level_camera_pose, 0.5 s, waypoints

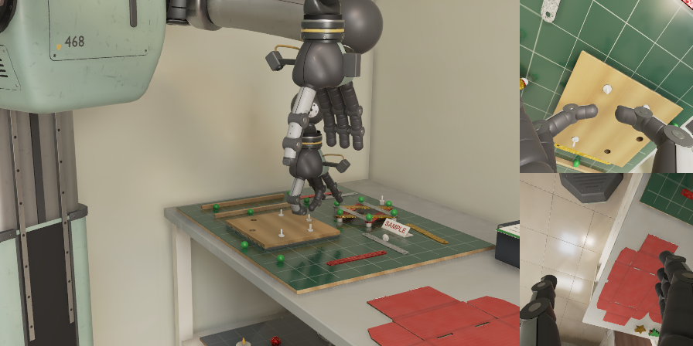R 85 180 912, 0 100 0, 59 0 81, 126, tips 0 -75 145, 23 74 147, 0 74 147, -23 74 147. L 105 422 1372, 1 100 0, -59 1 -81, 19, tips 0 19 129, 23 -103 129, 0 -18 131, -23 -103 129. Base. Camera 487, 0 24 97, 100 0 0
R521545478500600500559500581126t500500500i500500500m500500500r500500500 L526606593501600500441501419019t500500500i500500500m500500500r500500500 B500500500

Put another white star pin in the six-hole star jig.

L539606591501600500410501456019t500499500
